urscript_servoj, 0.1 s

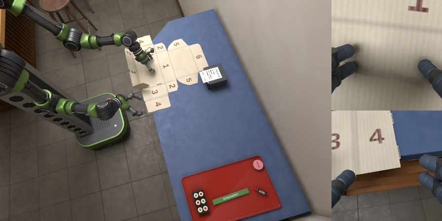R joints 32 -14 120 50 -86 54, 482 -334 68, 68 -15 -72, -15 -99 7, 76, tips 0 -47 145, 12 46 147, -12 46 147. L joints -25 23 77 30 -69 100, 629 -62 22, 36 2 -93, -5 -100 -4, 75, tips 0 47 145, 12 -46 147, -12 -45 146. Torso joints 664. Base. Camera 569 -819 1137, 3 35 -93, 94 -33 -9
servoj([0.5570, -0.2490, 2.0991, 0.8761, -1.4957, 0.9438]) # right
rq_move(101) # right
set_thumb([0.000, -0.047, 0.145]) # right
set_index([0.012, 0.046, 0.147]) # right
set_middle([-0.012, 0.046, 0.147]) # right
servoj([-0.4297, 0.3927, 1.3394, 0.5236, -1.2111, 1.7529]) # left
rq_move(103) # left
set_thumb([0.000, 0.047, 0.145]) # left
set_index([0.012, -0.046, 0.147]) # left
set_middle([-0.012, -0.045, 0.146]) # left
set_torso([0.664])
set_base([0.000, 0.000, 0.0000])

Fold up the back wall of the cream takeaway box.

servoj([0.6450, -0.3444, 2.0582, 0.8853, -1.3741, 0.7453]) # right
servoj([-0.4352, 0.3958, 1.2926, 0.5102, -1.1907, 1.7449]) # left
rq_move(82) # left
set_thumb([0.000, 0.055, 0.146]) # left
set_middle([-0.012, -0.047, 0.147]) # left
set_torso([0.663])
set_base([0.000, 0.000, -0.0002])
